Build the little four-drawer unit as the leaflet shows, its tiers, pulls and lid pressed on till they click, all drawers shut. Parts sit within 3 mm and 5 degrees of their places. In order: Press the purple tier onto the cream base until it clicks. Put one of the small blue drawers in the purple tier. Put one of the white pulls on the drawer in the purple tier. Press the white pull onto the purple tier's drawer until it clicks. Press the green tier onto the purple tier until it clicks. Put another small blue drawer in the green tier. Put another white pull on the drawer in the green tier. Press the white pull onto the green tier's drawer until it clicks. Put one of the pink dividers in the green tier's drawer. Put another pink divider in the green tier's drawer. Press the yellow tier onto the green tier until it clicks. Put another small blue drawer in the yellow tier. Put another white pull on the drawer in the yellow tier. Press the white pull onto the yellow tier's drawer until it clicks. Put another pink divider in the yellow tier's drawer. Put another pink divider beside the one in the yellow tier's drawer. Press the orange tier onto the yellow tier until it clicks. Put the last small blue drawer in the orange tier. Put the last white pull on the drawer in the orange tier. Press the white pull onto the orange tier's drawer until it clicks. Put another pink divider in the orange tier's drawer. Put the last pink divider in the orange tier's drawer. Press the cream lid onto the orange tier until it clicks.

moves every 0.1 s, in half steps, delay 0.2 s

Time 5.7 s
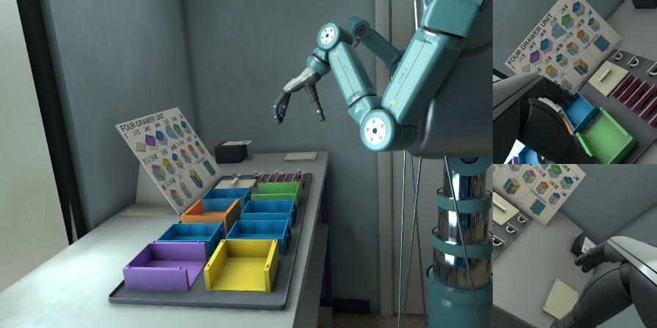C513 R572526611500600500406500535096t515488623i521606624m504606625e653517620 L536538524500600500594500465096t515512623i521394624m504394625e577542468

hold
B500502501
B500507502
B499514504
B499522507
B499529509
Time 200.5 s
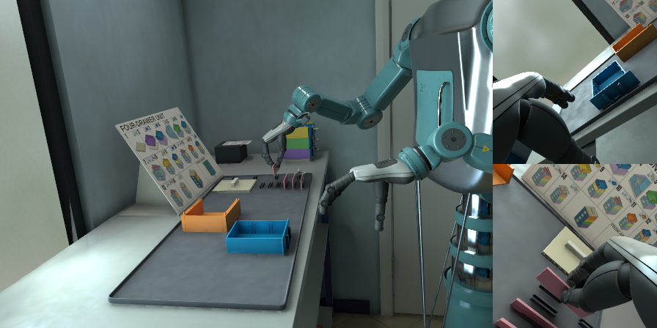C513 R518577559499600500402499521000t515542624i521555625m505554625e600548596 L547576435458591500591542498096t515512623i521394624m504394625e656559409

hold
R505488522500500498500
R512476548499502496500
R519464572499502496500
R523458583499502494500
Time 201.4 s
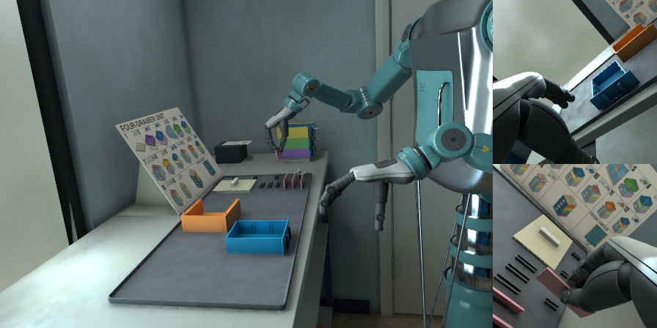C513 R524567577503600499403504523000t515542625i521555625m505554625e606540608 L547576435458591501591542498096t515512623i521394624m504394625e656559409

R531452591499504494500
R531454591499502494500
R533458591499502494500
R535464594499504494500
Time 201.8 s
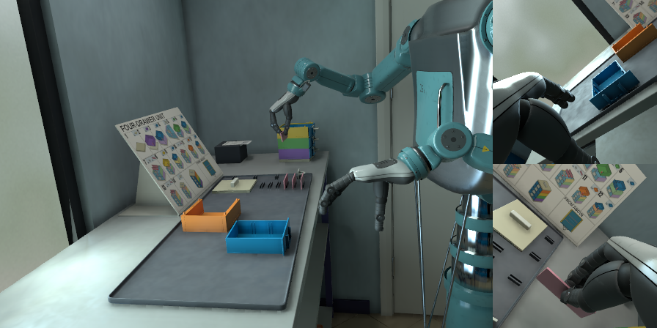C513 R530557597508600498404508525000t515542625i521555625m505554625e614529619 L547576435458591501591542498096t515512623i521394624m504394625e656559409

R534474596499504494500
R535484600499502494500
R535498602499502494500
R534508599499504494500
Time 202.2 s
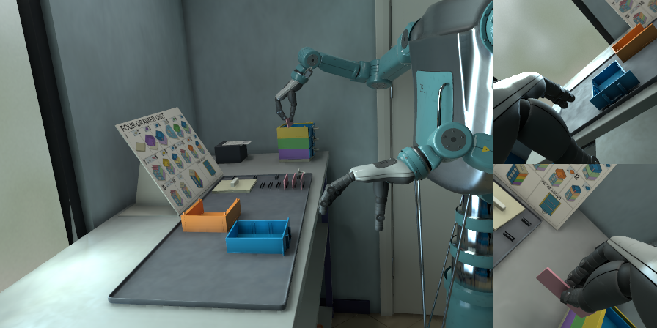C513 R537549617512599497404512527000t515542625i521555625m505554625e624518626 L547576435458591501591542498096t515512623i521394624m504394625e656559409

R532518597501504494500
R531524591501504494500
R527526575501502494500
R519524555
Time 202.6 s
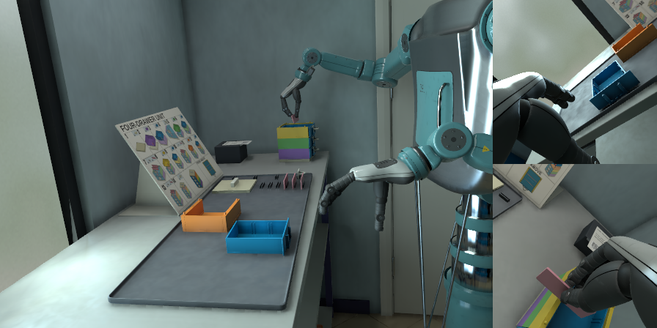C513 R545550638516599496406516529000t515542625i521555625m505554625e629518626 L547576435458591501591542498096t515512623i521394624m504394625e656559409

R508514530
R502504509500502498500
hold
hold
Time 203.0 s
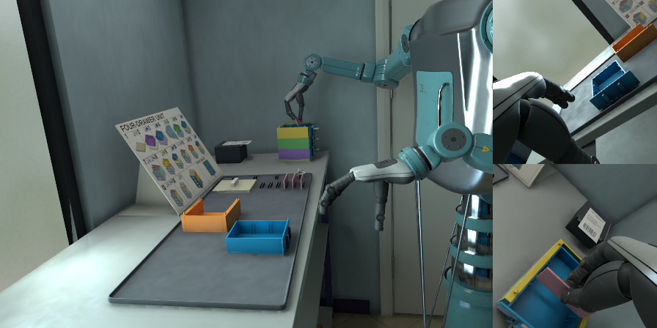C513 R549555650518598496406518529000t515542625i521555625m505554625e630519626 L547576435458591500591542498096t515512623i521394624m504394625e656559409

R504504499
R507508497500498500500
R505512497
R502510498
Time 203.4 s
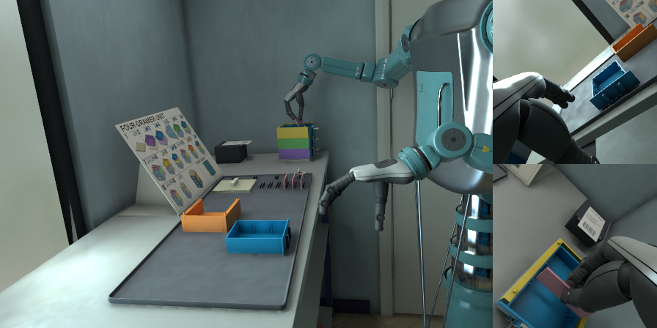C513 R549555650519598495407519530000t515542625i521555625m505554625e630519626 L547576435458591500591542498096t515512623i521394624m504394625e656559409

R500510500
R500510500
R498508502
R496506501500500502500
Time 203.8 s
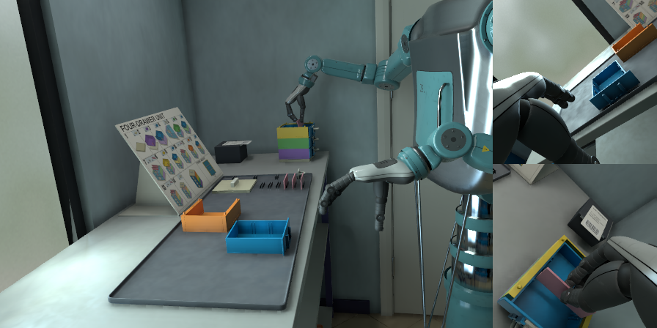C513 R550557650519598496406519529000t515542625i521555625m505554625e631520625 L547576435458591500591542498096t515512623i521394624m504394625e656559409

R498502498503500513500
R507504495509500524500
R513504495512500531500
R515506495512500531500
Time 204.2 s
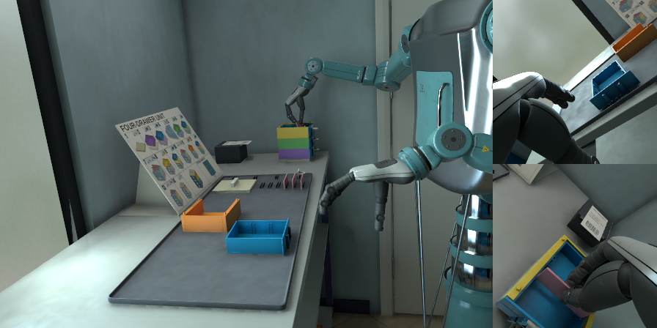C513 R549558650515599496406515529000t515542625i521555625m505554625e632523624 L547576435458591500591542498096t515512623i521394624m504394625e656559409

R513506497507500522500
R506508499504500511500
hold
R500502500t502515494i499489496m500494497
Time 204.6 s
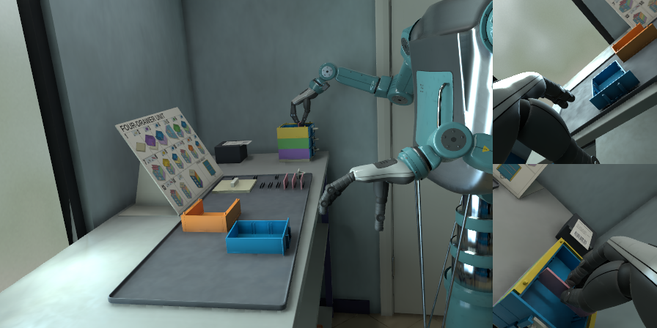C513 R552560649494600504405493530000t515542625i521555625m505554625e641534617 L548576435458591500591542498096t515512623i521394624m504394625e656559409

hold
hold
R500512500
R498520500
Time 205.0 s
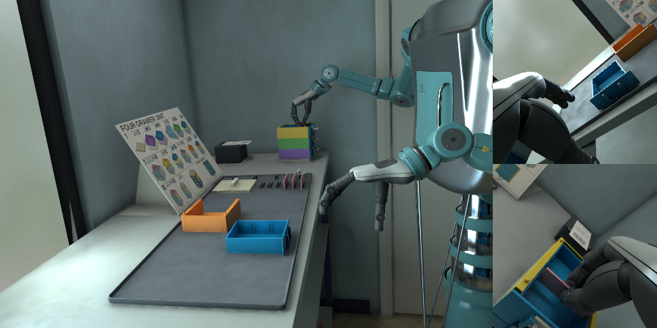C513 R552560649493600504405492530000t516541625i521554625m505554625e642535616 L547576435458591500591542498096t515512623i521394624m504394625e656559409

R498520500
R500512500t501512496i500492497m500496498
R500508500t500504499i500497499m500498499
Rt500499500i500501500m500501500
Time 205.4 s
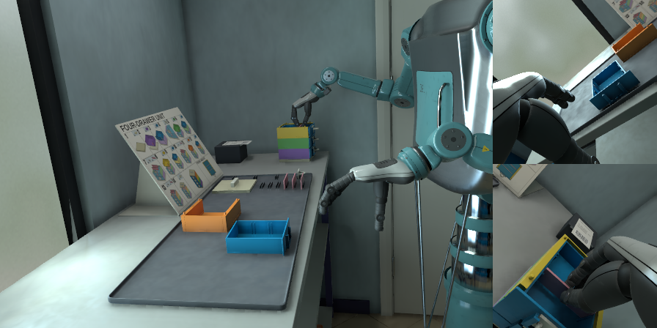C513 R551563649493600504405492530000t515541625i521554625m505554625e642536616 L547576435458591500591542498096t515512623i521394624m504394625e656559409

R500500500t500499500i500502500
Rt500499500i500502500m500502500
Rt500498500i500503500m500503500
Rt500497500i500503500m500504500
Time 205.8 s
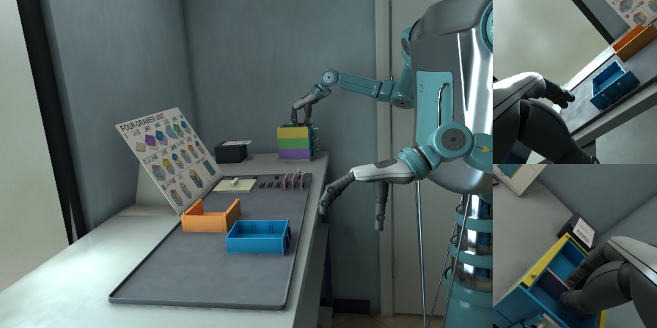C513 R551564649493600504405492530001t515539625i521555625m505555625e642537615 L547576435458591500591542498096t515512623i521394624m504394625e656559409

Rm500502500
Rt500497500i500501500
hold
R500496500
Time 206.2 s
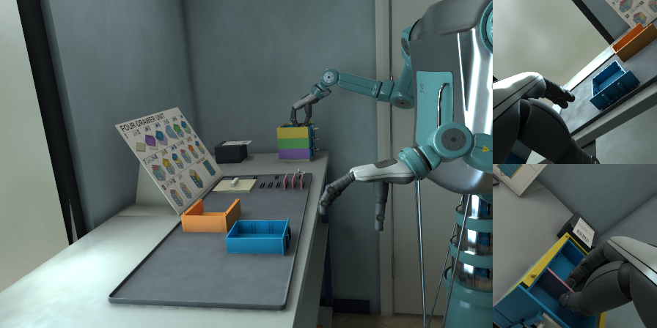C513 R551564649493600504405492530007t515537625i521559625m505559625e642537615 L547576435458591500591542498096t515512623i521394624m504394625e656559409

R500480498
R497460493
R491454474
R482458449500498500500
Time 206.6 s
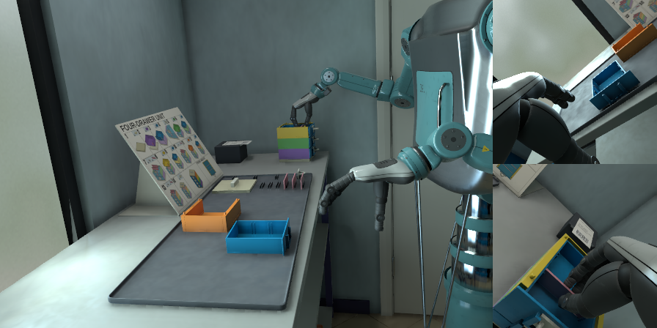C513 R552562649493600504405492530009t515535625i521559625m505558625e642536616 L547576435458591500591542498096t515512623i521394624m504394625e656559409

R477470425
R473480410498498498500
R470498403498496498500
R468514403498496498500
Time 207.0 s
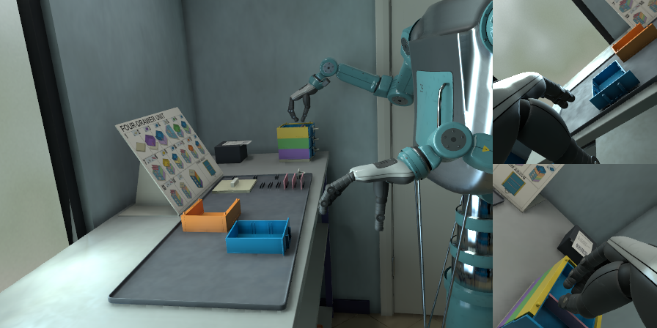C513 R548554639493600504405492529009t515535625i521559625m505558625e640534617 L547576435458591500591542498096t515512623i521394624m504394625e656559409

R470528405497496497500
R470534405497496497500
R471538408
R471538408498498498500
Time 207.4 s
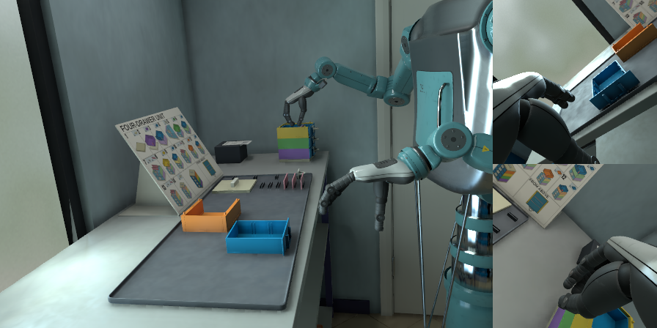C513 R542556619495600503404494527009t515535625i521559625m505558625e635535618 L547576435458591500591542498096t515512623i521394624m504394625e656559409

R473540408
R473540408498496500500
R475540407498496500500
R473538406498496498500
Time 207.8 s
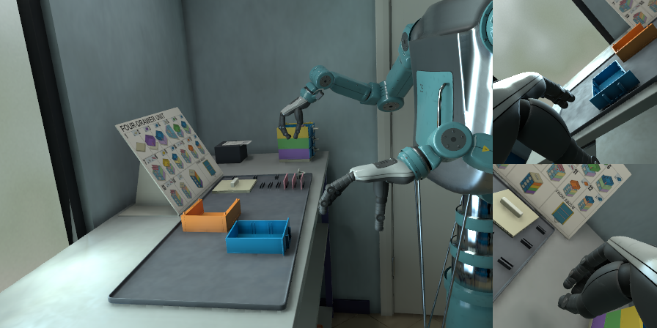C513 R536564599497600503403496526009t515535625i521559625m505558625e627539615 L547576435458591500591542498096t515512623i521394624m504394625e656559409

R473538406498496498500
R475538409498496498500
R477538409
R478536413498498498500
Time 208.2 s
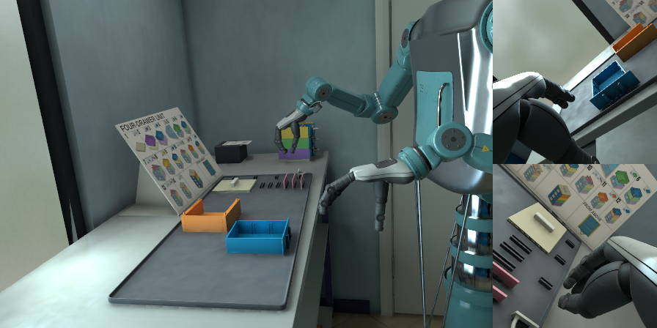C513 R530573579498600502403498523009t515535625i521559625m505558625e616548605 L547576435458591500591542498096t515512623i521394624m504394625e656559409

R481530426
R487522446498498500500
R494512472
hold
